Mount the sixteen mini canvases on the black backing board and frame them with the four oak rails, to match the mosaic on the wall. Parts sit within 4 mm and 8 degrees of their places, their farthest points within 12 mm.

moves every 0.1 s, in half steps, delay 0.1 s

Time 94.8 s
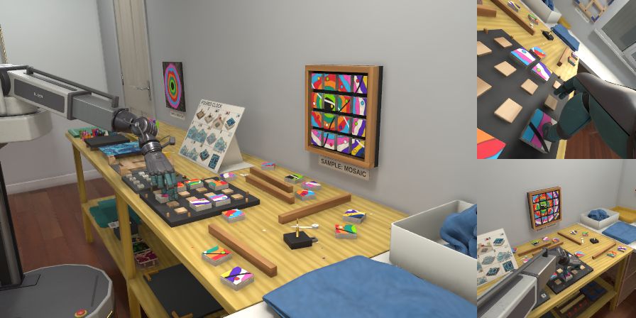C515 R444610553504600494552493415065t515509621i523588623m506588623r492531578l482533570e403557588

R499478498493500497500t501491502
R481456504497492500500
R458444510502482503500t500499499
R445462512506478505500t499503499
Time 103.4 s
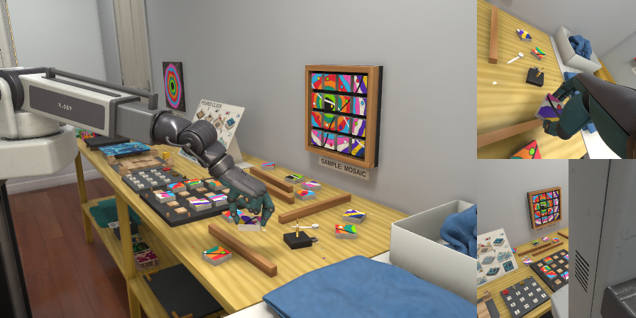C515 R509599473500600499599500489046t515515622i524576623m507576623r492529565l483531557e459545484

R508502560502464499500
R507502561500462500500
R504502558501462502500
R504502558503462500500
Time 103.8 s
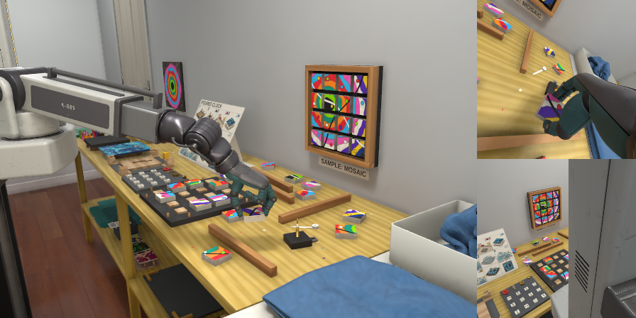C515 R511599487500600499599500517046t515515622i524576623m507576623r492529565l483531557e461545488

R504502558503462500500
R501502558500462500500
R499502557500462500500
R499502557501464502500
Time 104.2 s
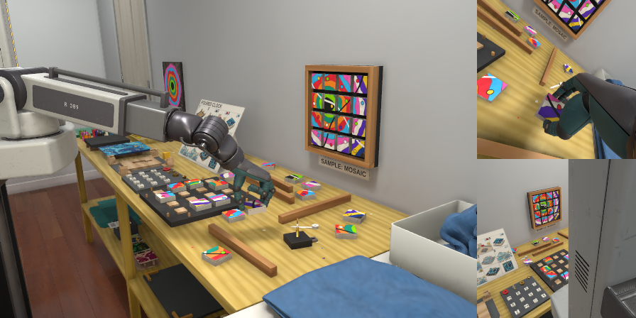C515 R511599501500600500588500547046t515515622i524576623m507576623r492529565l483531557e465545494

R498502556501464502500
R496500557501462502500
R495500555503462500500
R494500553503462500500
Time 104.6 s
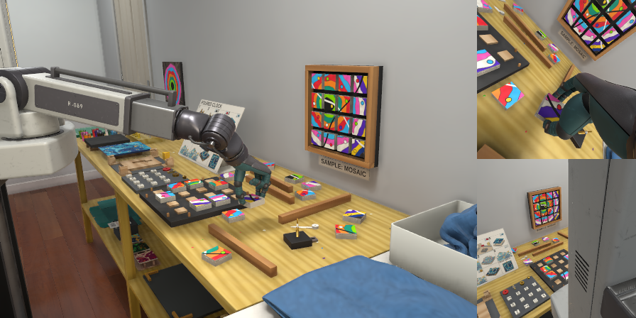C515 R510599511500600500574500567046t515515622i524576623m507576623r492529565l483531557e468545498

R492502552501464502500
R494502551500464500500
R494500551500462500500
R491500550501462502500
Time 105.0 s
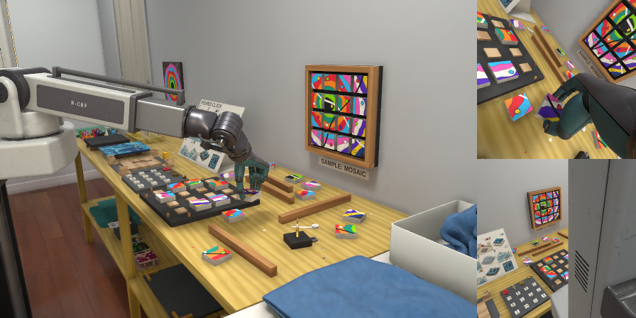C515 R508600524500600500550500587046t515515622i524576623m507576623r492529565l483531557e474546505

R490500549501464502500
R489500547501464502500
R489500547501462502500
R489500544500462500500
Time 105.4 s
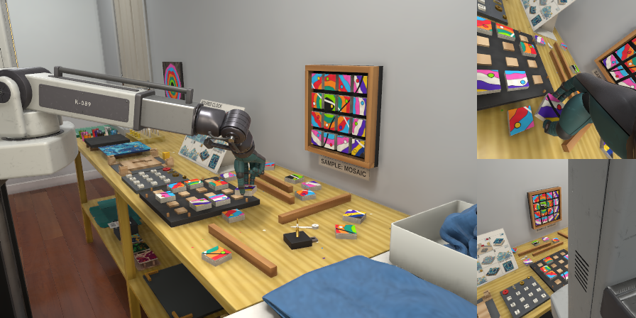C515 R506600534500600500527500596046t515515622i524576623m507576623r492529565l483531557e478546510

R489500544500462500500
R488500542501464502500
R490500541501464502500
R490500541501462502500
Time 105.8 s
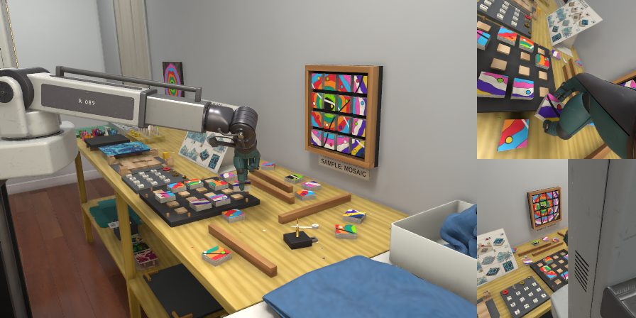C515 R503600544500600500496500600046t515515622i524576623m507576623r492529565l483531557e484546521

R489500540501462502500
R488500538500464500500
R488502535500464500500
R490512534501464502500
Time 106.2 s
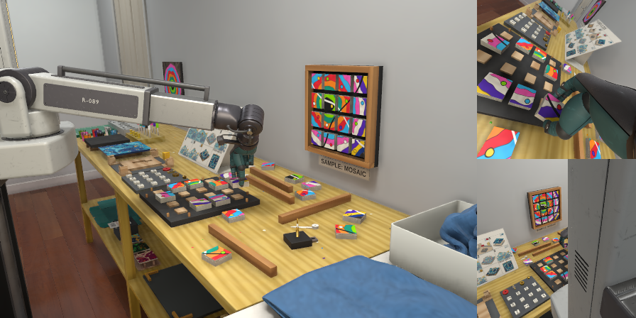C515 R501600552500600499471501596046t515515622i524576623m507576623r492529565l483531557e487546527

R492524530501468502500
R495536521500478500500
R498542511500488500500
R500530503
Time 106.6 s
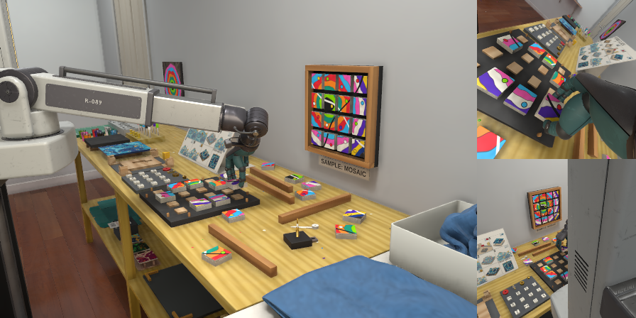C515 R498604558500600499450500587046t515515622i524576623m507576623r492529565l483531557e491550536

hold
hold
hold
hold
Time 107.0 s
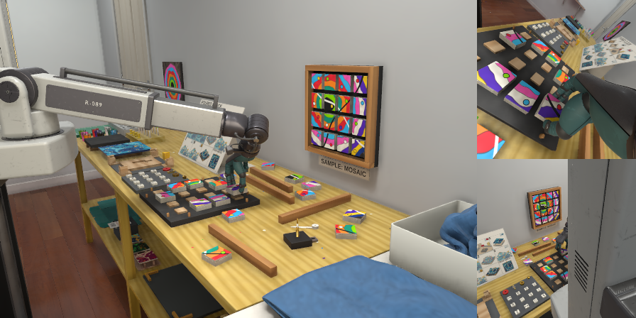C515 R498608559500600500449500586046t515515622i524576623m507576623r492529565l483531557e491553536

R502508503501500502500
R503516505
R504516502
R503512500
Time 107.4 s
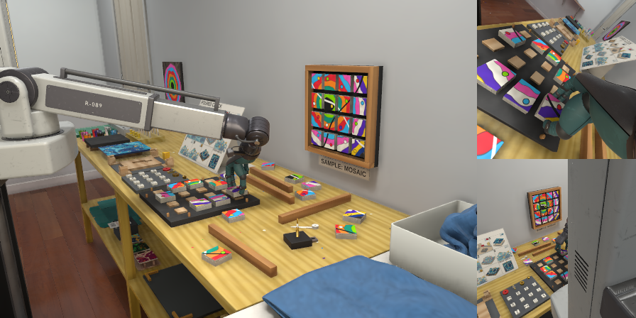C515 R499610559499600500449499586046t515515622i524576623m507576623r492529565l483531557e492555537

R502512499
R500512500
R500510500
R502508499
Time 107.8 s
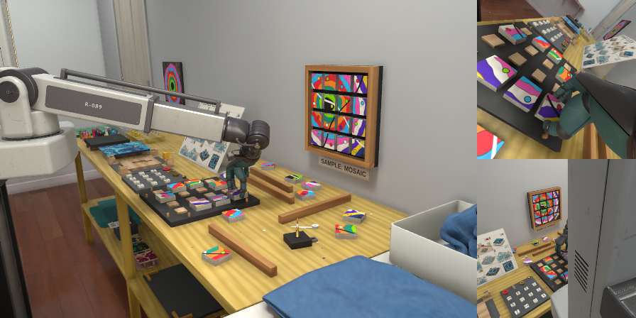C515 R499613560499600500449499586046t515515622i524576623m507576623r492529565l483531557e492558537

hold
hold
R500504500
hold
Rt501519496i499489499m499489498
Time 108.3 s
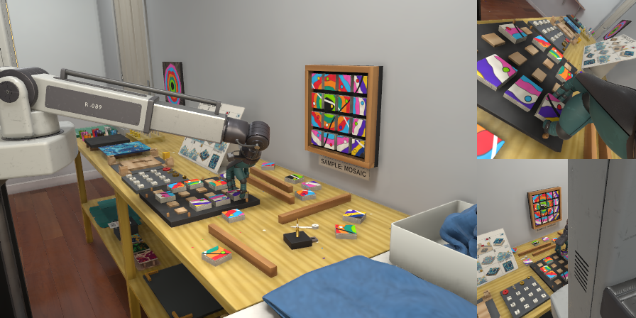C515 R499613559499600500449500586046t515515622i524576623m507576623r492529565l483531557e492558537

Rt500507499i500496500m500496499r500500499
R503502500t500499500i500501500m500501500r500500499
R503500500r499500500
R500498500t500499500i500501500m500501500r499500500
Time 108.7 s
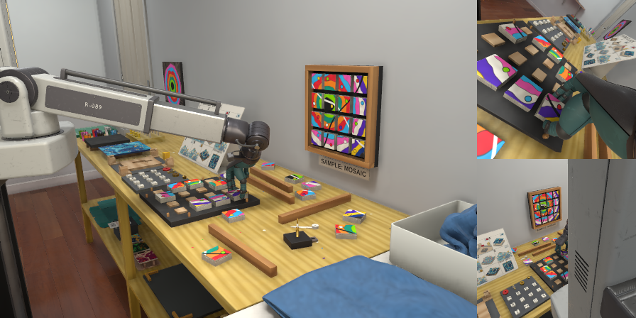C515 R499613560499600500449500586048t516514622i524577623m507577623r492529565l483531557e492558537

R500496500r500500499
R502490499t500497500i500503500m500503500r500500499
R502480499t500494500i500507500m500507500r500500503l500500503
R500474503501498502500t499492499i500510500m500510500r500501507l500500505
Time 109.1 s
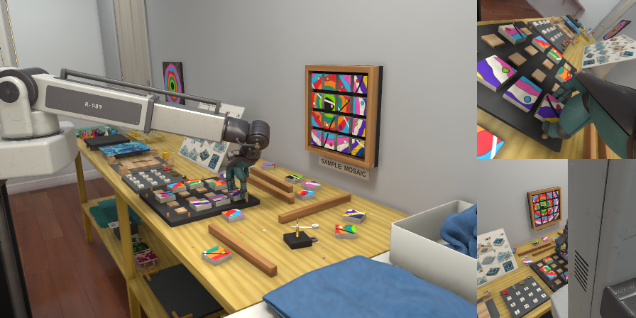C515 R499612560499600500449499586051t516512622i524578623m507579623r492529565l483531557e492557537

R493476515504498502500t499496500r500501505l500501509
R487484526508500504500r500501503l500501506
R481496535512500506500t500501500r500501503
R482504537512500506500r499501503l500501502
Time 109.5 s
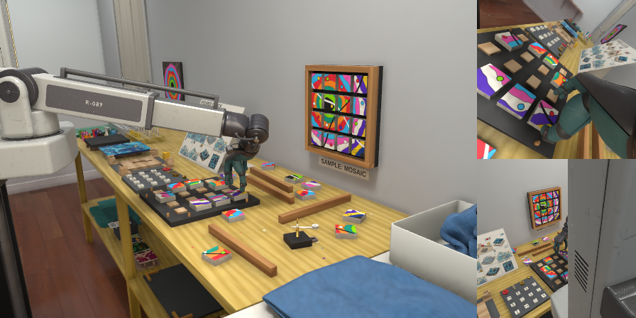C515 R497607563497600503448496585067t515506622i524588623m507588623r492530572l482531564e491554538

R489510522508500504500r499501503l500501502
R497514507r499501503l500501502
R500518500r500501503l500501502
R502522499l500501502
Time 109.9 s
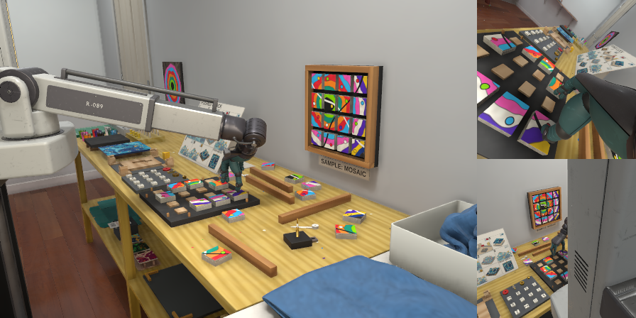C515 R494609568494599509448490585067t515507622i524588623m507588623r491531576l482532567e490557540

R502524499l500500504
R500528500r500500501
R500528500l500500501
Rl500500501
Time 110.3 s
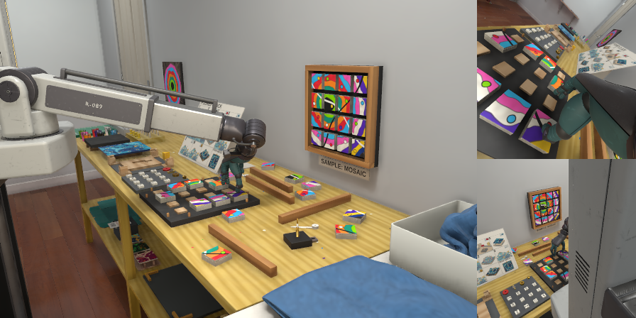C515 R494610568496600506448493585065t515508621i524588623m507588623r491532578l482532570e490557541

Rt501497502
hold
R500522503t501493502i500503500m500503500
R502496503508502504500t501492502
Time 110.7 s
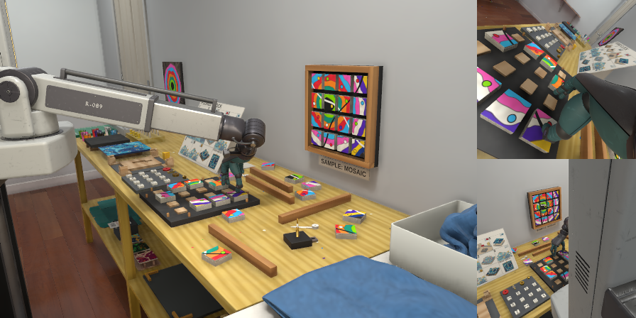C515 R494610568496600505448493585065t515508621i524588623m507588623r491532579l482532570e490557541

R504470509
R516450537507510500500
R527450569505516497500t499501499
R533472592503522493500t499503499
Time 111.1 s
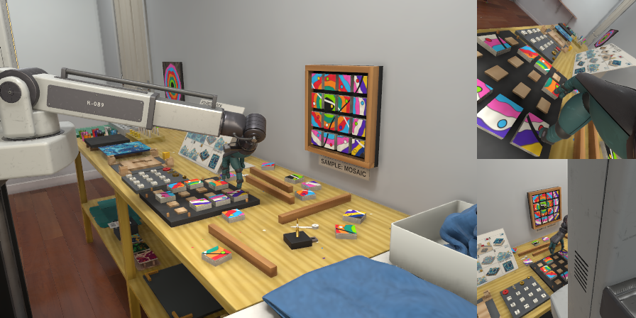C515 R496603574497600508452491587076t516501623i524591623m507591623r491532579l482532570e490551546

R539490600501524492500
R540500602501524492500
R539502604501524492500
R539500604500526490500
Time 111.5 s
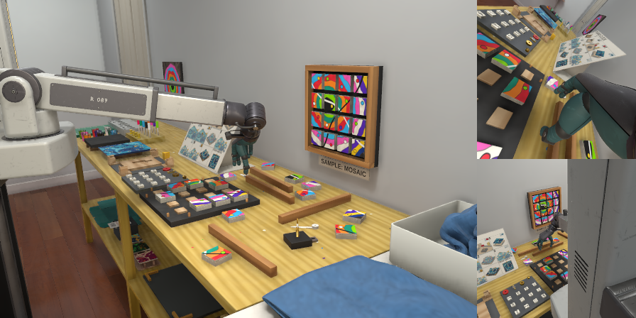C515 R503601592503600508465493594073t515504622i524591622m507591623r491532579l482532570e491549558

R539500604500526490500
R539500604499526488500
R539500604499524488500
R539500604498524490500
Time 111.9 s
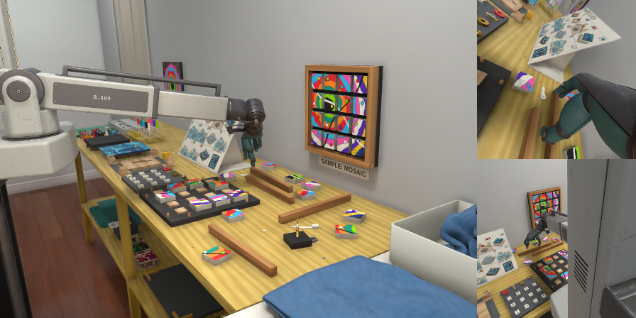C515 R512601615510599506483496598073t515504622i524591622m507591623r491532579l482532570e491549577

R541500603499526491500
R540500602499526491500
R540502602498524490500
R535518595498522490500
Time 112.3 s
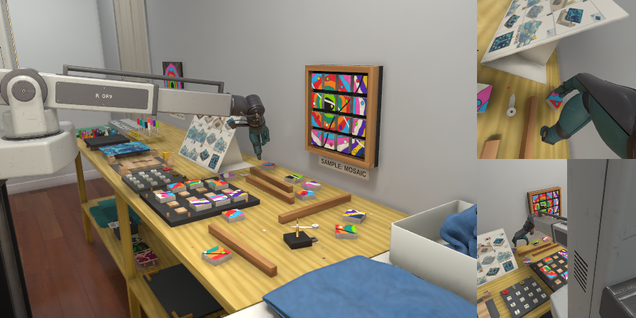C515 R520601637516599501501498600073t515504622i524591622m507591623r491532579l482532570e493548598

R530536581499518491500
R520544552498512494500
R510542525
R505526507500502497500
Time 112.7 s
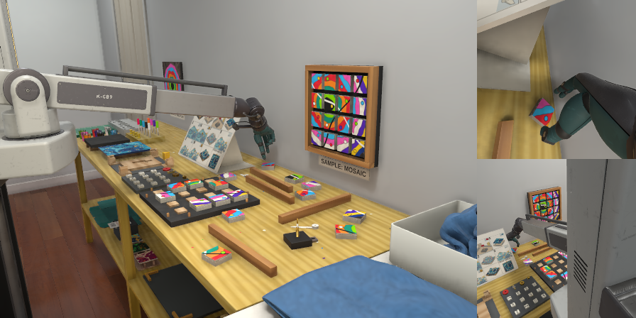C515 R526607654521598497514500599073t515504622i524591622m507591623r491532579l482532570e494554615

R503508500502502499500
hold
hold
hold
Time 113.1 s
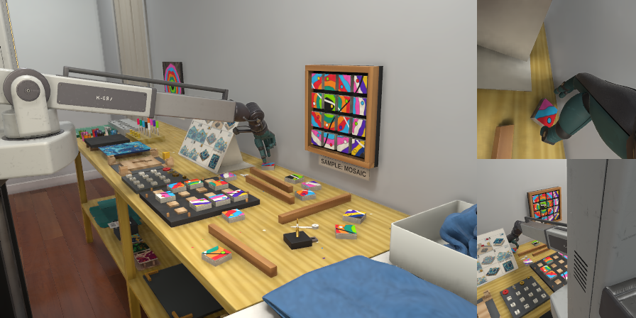C515 R527611655522597497516500599073t515504622i524591622m507591623r491532579l482532570e494557616

hold
hold
R500498497
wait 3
R503512498t500503500i500496501m500497500
R505522497t500504500i500495501m500495500
R505528497t500504500
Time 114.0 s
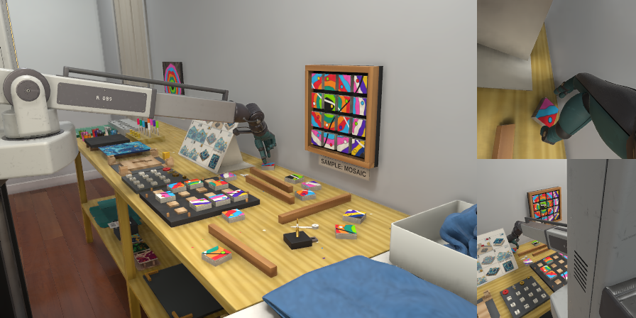C515 R527612655522597497515500599070t515505622i524589623m507590623r491532579l482532570e494558615

R500526497t500504500m500495500
R500522497i500499500m500495500
R502514499t500503500m500495500
R502508499t500503500i500499500m500495500
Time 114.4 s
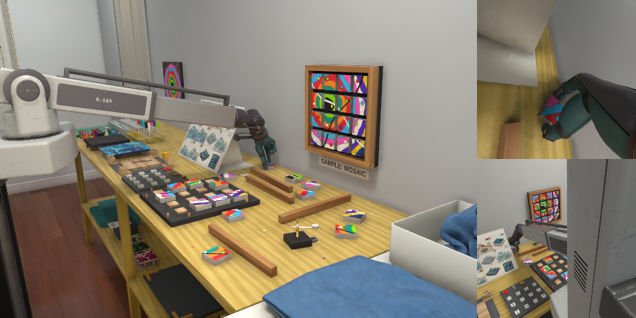C515 R528618655522597497515500599060t515509622i524586623m507584623r491532579l482532570e495563615

Rt500503500i500498500m500495500
Rt500503500i500497500m500494500
Rt500503500m500494500
Rt500503500i500498500m500494500
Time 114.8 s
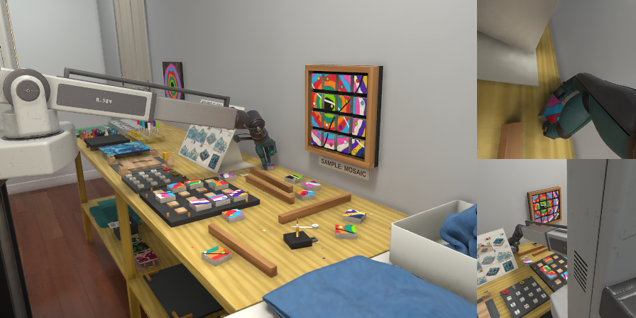C515 R528618655522597497515500599052t515513622i524583623m507577623r491532579l482532570e495564615

Rt500498500i500498500m500500499
hold
Ri500498500
hold
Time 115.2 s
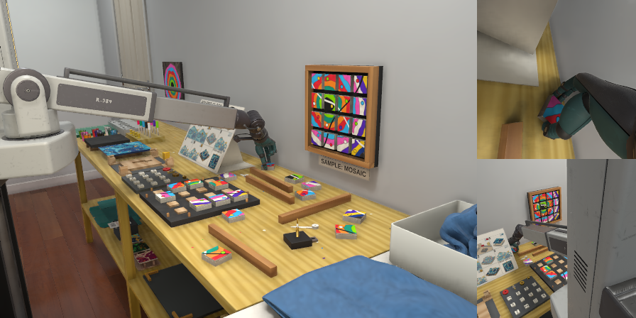C515 R528618655522597497516500599053t515511622i524581623m507577623r491532579l482532570e495563615

Ri500498500
hold
Rm500501501
Ri500499500
Ri500498500
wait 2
Ri500497500
Ri500494500
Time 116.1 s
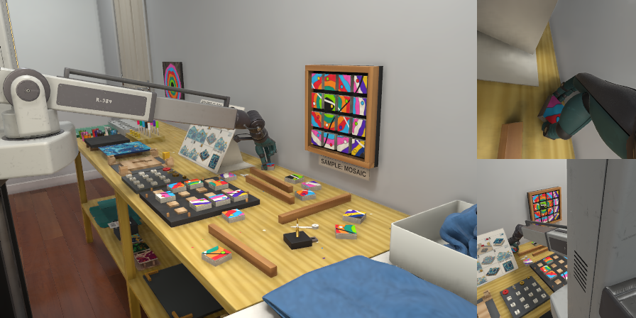C515 R528618655522597497515500599052t515511622i524577623m507578623r491532579l482532570e495564615

Ri500492500
Rt500502500i500496500m500498500
Rt500513498i499494499m499493498r500499497l501500499
Rt501523496i499490498m499489497r500499496l501499496
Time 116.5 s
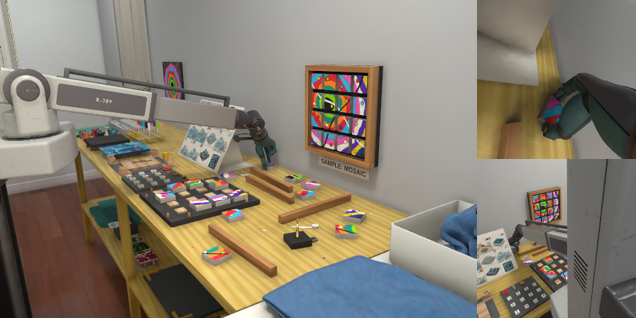C515 R528618655522597497516500599049t515512622i524574623m506576623r491532578l482532570e495563615

Rt502527494i498485497m499488496r500499496l502499496
Rt502525494r500499496l502499496
R502480499t502526494i498482497m500487497r500499496l502500496
R502450499r500499496l501499496
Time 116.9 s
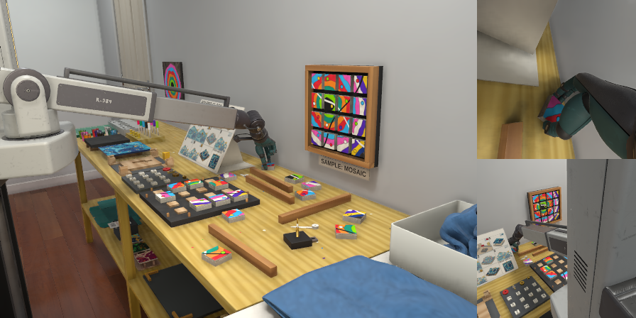C515 R528618655522597497515500599046t515514622i524574623m506575622r491530574l483531565e495564615

R500424490500508500500r500499496l501499496
R499414478500520500500r500499496l500499496
R500430468500528500500
R499462464500534500500i498483497r500499496l500500498
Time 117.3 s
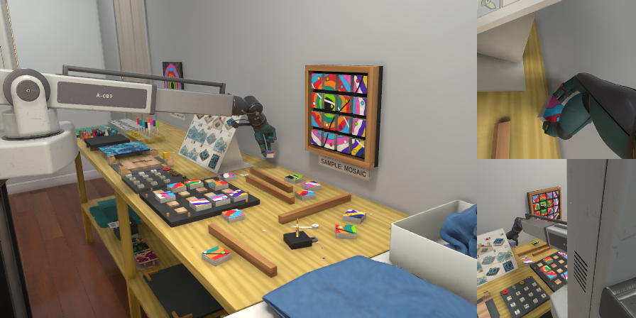C515 R527602652522597495525500597046t515513623i524574623m506574623r492529570l484530560e492551614

R498488460500538500500r500499496l501501498
R499498457500540500500
R498500455500538500500r500500496l500501499
R496500456500538500500
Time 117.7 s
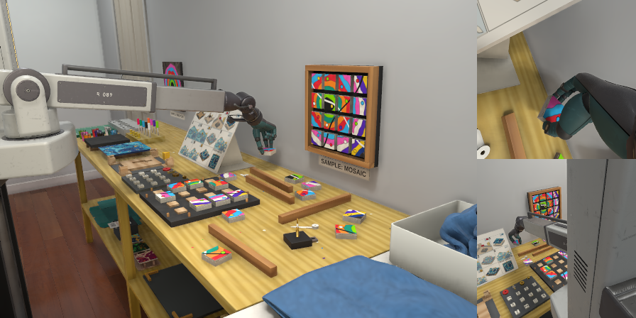C515 R527599643519598489551500586046t515513623i524574623m506574623r492528567l484531557e486547610

R495500455500538500500
R494500453500540500500
R493500451498540501500
R491498453498538501500
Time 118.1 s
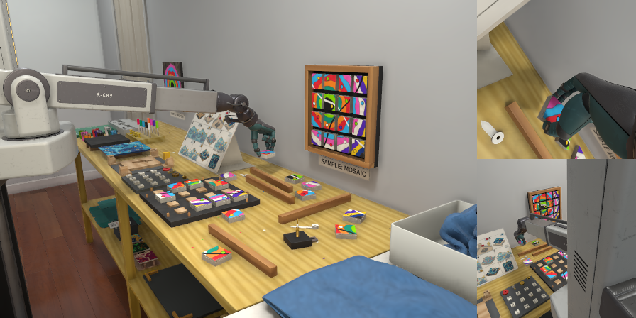C515 R525599632514598484576500565046t515513623i524574623m506574623r492528565l483531557e478547606

R491498453499538498500
R490500451499538498500
R487500450498538501500
R485500452498540501500
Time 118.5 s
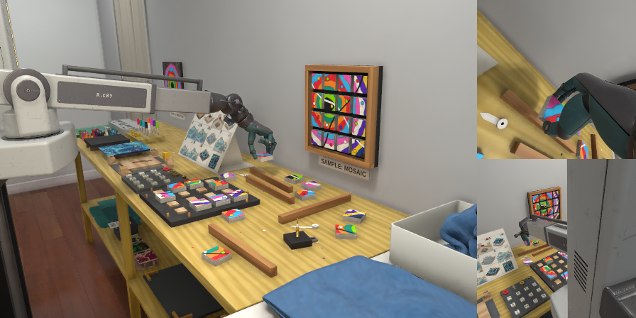C515 R523599623510598481590499544046t515513623i524574623m506574623r492528565l483531557e474547604

R484500450500540500500
R484500450500538500500
R482500449498538501500
R482500449498540501500
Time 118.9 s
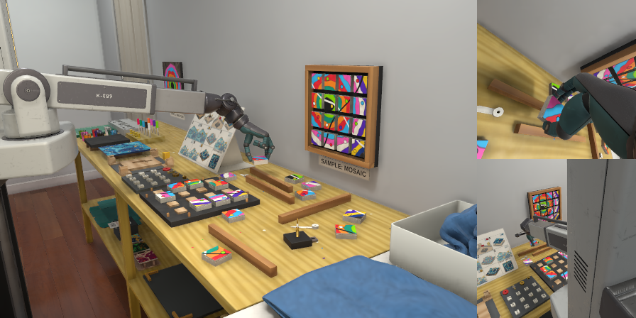C515 R519599612504598479599499516046t515513623i524574623m506574623r492528565l483531557e469546601

R480500451498540501500
R478500452498538501500
R477500453498538501500
R475500451500540500500
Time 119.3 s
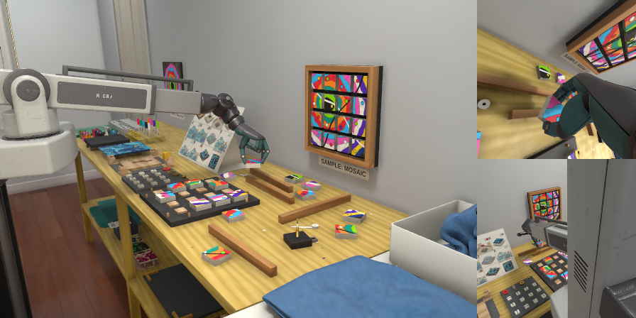C515 R514599601498598479599499487046t515513623i524574623m506574623r492528565l483531557e466546599

R475500451500540500500
R474500452500538503500
R472500454500538503500
R472500454498538501500
